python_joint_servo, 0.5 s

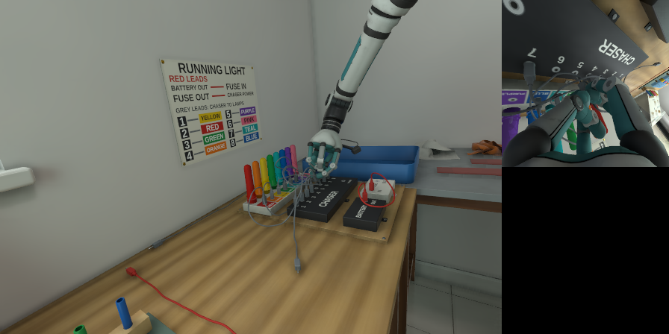R joints 35 49 89 38 57 -125, 593 -214 80, 18 50 -85, 36 77 53, 23, tips 0 31 93, 11 -1 142, 10 -6 122, 7 -15 110, -11 -1 143. Torso joints 659. Base. Camera 308 489 319, 59 -77 -24, -80 -58 -13
arm.servo_j([0.609, 0.857, 1.550, 0.655, 1.001, -2.186])
arm.gripper.move(0.023)
arm.move_thumb(0.000, 0.031, 0.093)
arm.move_index(0.011, -0.001, 0.142)
arm.move_middle(0.010, -0.006, 0.122)
arm.move_ring(0.007, -0.015, 0.110)
arm.move_little(-0.011, -0.001, 0.143)
torso.move(0.659)
base.move(0.000, 0.000, 0.000)

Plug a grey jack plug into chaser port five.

arm.servo_j([0.609, 0.763, 1.566, 0.626, 1.065, -2.131])
arm.gripper.move(0.024)
arm.move_thumb(0.000, 0.028, 0.100)
arm.move_index(0.000, -0.001, 0.136)
arm.move_middle(0.006, -0.009, 0.116)
arm.move_ring(0.013, -0.018, 0.100)
arm.move_little(0.001, 0.001, 0.135)
